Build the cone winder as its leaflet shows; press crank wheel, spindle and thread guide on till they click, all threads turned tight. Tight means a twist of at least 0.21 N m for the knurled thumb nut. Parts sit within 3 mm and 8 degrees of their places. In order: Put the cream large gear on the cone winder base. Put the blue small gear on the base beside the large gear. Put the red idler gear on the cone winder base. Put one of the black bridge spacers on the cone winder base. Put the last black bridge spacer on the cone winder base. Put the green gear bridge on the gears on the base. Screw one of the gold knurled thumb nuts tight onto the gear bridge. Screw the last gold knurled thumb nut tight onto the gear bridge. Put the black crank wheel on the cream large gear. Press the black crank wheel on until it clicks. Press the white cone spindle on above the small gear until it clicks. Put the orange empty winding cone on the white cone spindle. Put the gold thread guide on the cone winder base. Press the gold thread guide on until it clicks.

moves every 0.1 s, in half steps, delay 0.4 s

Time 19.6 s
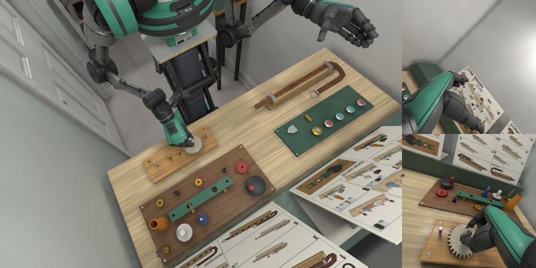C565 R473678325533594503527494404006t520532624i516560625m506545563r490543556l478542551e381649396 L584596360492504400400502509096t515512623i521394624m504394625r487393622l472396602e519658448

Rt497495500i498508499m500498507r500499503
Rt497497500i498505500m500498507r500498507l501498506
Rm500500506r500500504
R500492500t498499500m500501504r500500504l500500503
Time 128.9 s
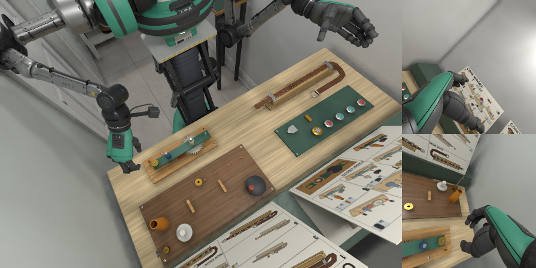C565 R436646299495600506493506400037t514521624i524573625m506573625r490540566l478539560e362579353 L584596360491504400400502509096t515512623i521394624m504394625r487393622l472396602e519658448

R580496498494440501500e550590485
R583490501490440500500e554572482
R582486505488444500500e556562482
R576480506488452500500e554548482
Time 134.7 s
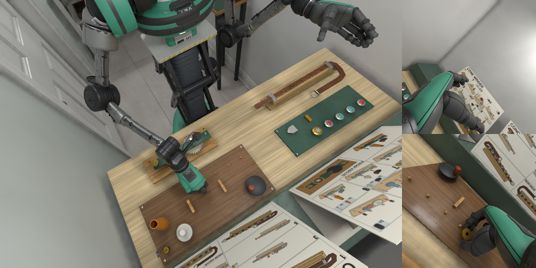C565 R482689287500600500566500425024t515523624i524561626m506563625r490540566l478539560e396640355 L584596360492504400400502509096t515512623i521394624m504394625r487393622l472396602e519658448

R500498500r500500497l500500498
R499488504500498500500r500500497l500500498
R501476508l500500498
R503460519500496502500
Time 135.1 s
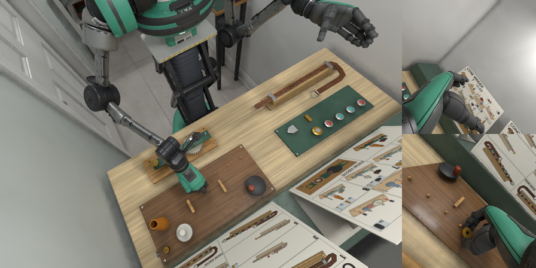C565 R482689287500600500566500425020t515527624i524562625m506562624r490540562l479539556e396640355 L584596360492504400400502509096t515512623i521394624m504394625r487393622l472396602e519658448

R506448534500492502500r500501498l500501498
R509438550500488500500
R512438565502486500500t501511498i499493498m500496499r500501499
R512448577502484500500t502512497i499492498m500495498r500502499l500501499
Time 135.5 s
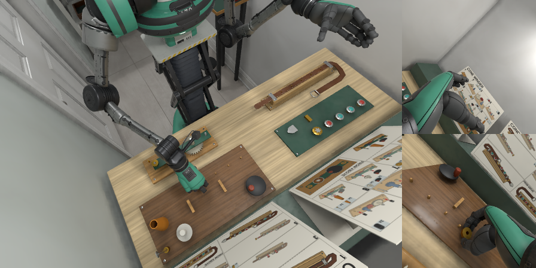C565 R482687287500600500567500426020t515526624i524562625m506562624r490540559l479539553e395639354 L584596360491504400400502509096t515512623i521394624m504394625r487393622l472396602e519658448

R513460586502482500500t502513497
R516476592502480502500l500501499
R517490597502480502500m499495498r499501499
R515500596502480500500
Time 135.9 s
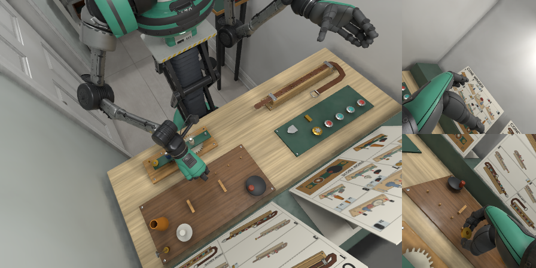C565 R483675297499600499572500431020t515527624i524562625m506562625r490540557l479540552e391637354 L584596360491504400400502509096t515512623i521394624m504394625r487393622l472396602e519658448

R514504590502480500500
R511508571502484500500
R509510552502488500500
R504512531t501511498i498493498m500497499
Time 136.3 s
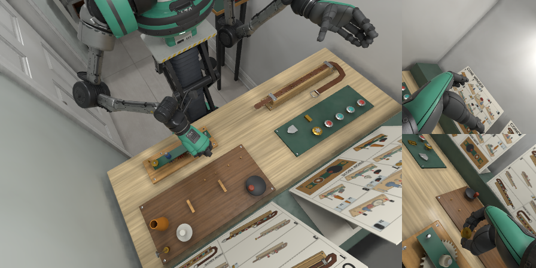C565 R486669317498600499581501442020t515527624i524562625m506561624r490542556l478541551e387637357 L584596360491504400400502509096t515512623i521394624m504394625r487393622l472396602e519658448

R503508515t501509498i498494498m500498499
R501504506500498500500
hold
R500500500
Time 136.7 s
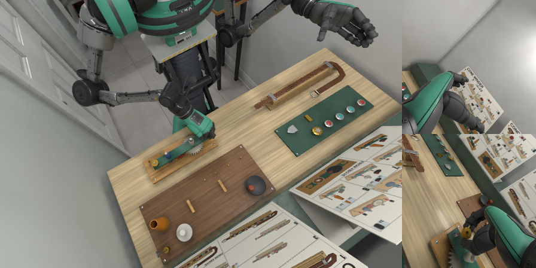C565 R488671332498600499587501452020t515527624i524562625m506561624r490543556l478542551e386638360 L584596360491504400400502509096t515512623i521394624m504394625r487393622l472396602e519658448

hold
hold
R498502498
R499506494
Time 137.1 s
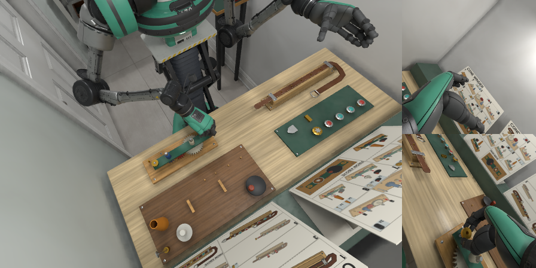C565 R489672334498600499588501453020t515527624i523562625m506561624r490543556l478542551e385639361 L584596360492504400400502509096t515512623i521394624m504394625r487393622l472396602e519658448

R499508496
R500510500500500498500
R500510500
R500510500
R500508500
R500510500
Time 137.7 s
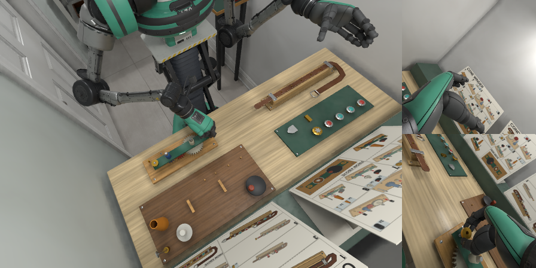C565 R489673333498600499588501453020t515527624i523562625m506561624r490543556l478542551e385639361 L584596360492504400400502509096t515512623i521394624m504394625r487393622l472396602e519658448

R500510500
R500510500
R500508500
R500508500
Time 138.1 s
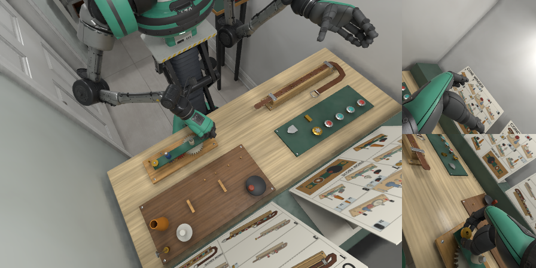C565 R489675333499600500588501453020t515527624i523562625m506561624r490543556l478542551e385639362 L584596360492504400400502509096t515512623i521394624m504394625r487393622l472396602e519658448

R500510500
R500510500
R500500500t500511497m500498500
Rt500513497i499493498
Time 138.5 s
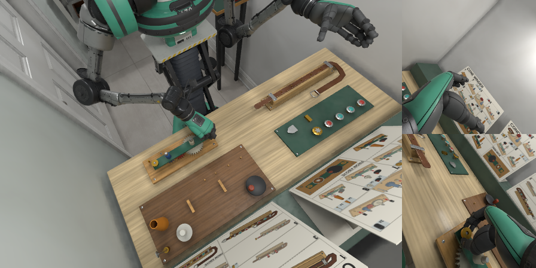C565 R489678333499600500588501453020t515527624i523562625m506561624r490543556l478542551e385639362 L584596360492504400400502509096t515512623i521394624m504394625r487393622l472396602e519658448

Rt501512497m500497499
hold
hold
hold
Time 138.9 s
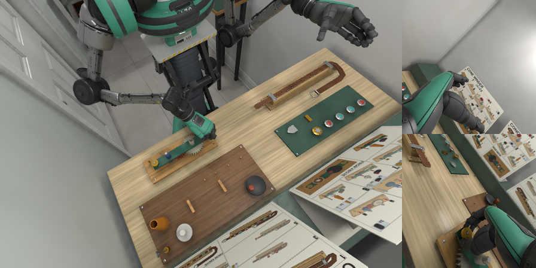C565 R489678333499600499588500453020t515526624i523562625m506561624r490543556l478542551e385639362 L584596361492504400400502509096t515512623i521394624m504394625r487393622l472396602e519658448

R498500500
R493498505t500506499i500497499m500499500
R486498510t500499500i500499500m500499500
R478498500t500498500i499500500m500500499
R474500487t500498500i499497499m500497499
R474500477m500496498
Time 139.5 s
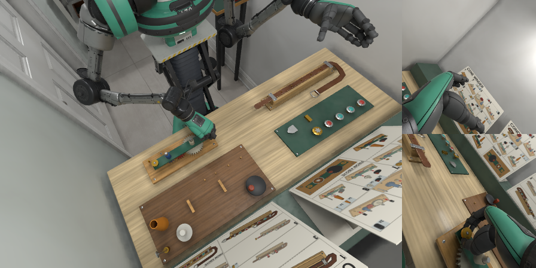C565 R489678333499600500588501453020t515527624i524562625m506561624r490543556l478542551e385639362 L584596360492504400400502509096t515512623i521394624m504394625r487393622l472396602e519658448

R483502472t500501500
R510502477i498489498
R539500489i499490498
R541498512i500500499m500503501r500499502l500499502
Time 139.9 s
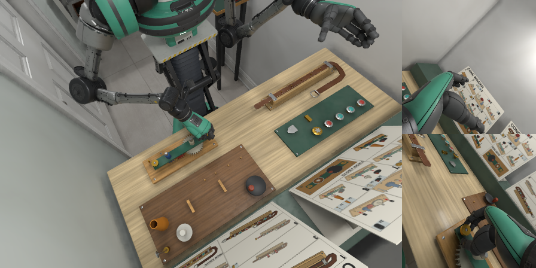C565 R486678333499600499588500453026t515526624i525571627m506563625r490543556l478542551e381637362 L585596360492504400400502509096t515512623i521394624m504394625r487393622l472396602e519658448

R526498533t500501500i500504500r500499503l500499503
R523498543m500503501r500499503
R524500549t508504501
R503498551t512509500r500500502l501500502
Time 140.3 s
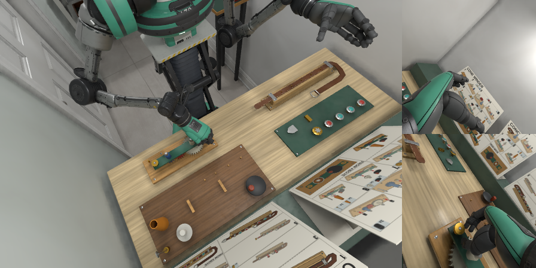C565 R487678328499600500588501453019t515527624i523561625m506561624r490543556l478542551e385638361 L584596360492504400400502509096t515512623i521394624m504394625r487393622l472396602e519658448

R478498543t509512499
R467500502t502504499r500500502l500500503
R468500462t498500500r500500502l500500502
R463500436r500500502
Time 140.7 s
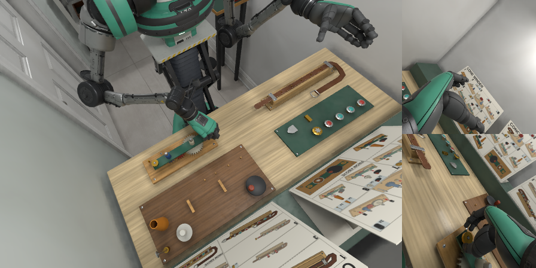C565 R492678335499600500588501453030t510519625i523565625m506564625r490541559l478541553e388641362 L583596360491504400400502509096t515512623i521394624m504394625r487393622l472396602e519658448

R463504436t498498500m499492498r500500502l500500501
R494504454i499495499m499491497r500500502
R532502480i499491499m500498499
R541498510i500497500m500501500r500500502l501500501
